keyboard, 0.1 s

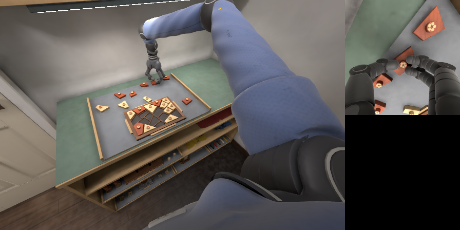R -132 573 906, 0 100 1, 92 0 -39, 14, tips 0 -20 159, 15 17 160, -15 16 160. Base. Camera 1434, 0 73 69, 100 0 0

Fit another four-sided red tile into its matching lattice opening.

> x7 thumb 0 2 0 index 0 -1 0 middle 0 -2 0
